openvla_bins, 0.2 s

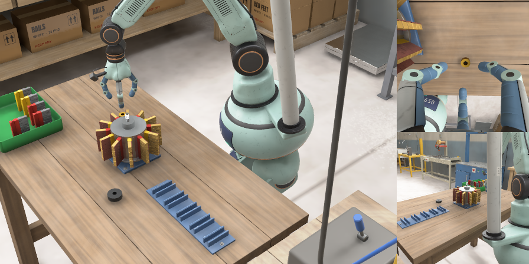R -266 -118 1881, 2 81 59, -15 -58 80, 68, tips 0 -42 147, 36 21 146, -36 21 147. Base. Camera 1120, 0 -80 -60

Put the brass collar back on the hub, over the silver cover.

127 144 146 128 128 128 122 128 128 128 128 128 128 128 128 128 128 128 128
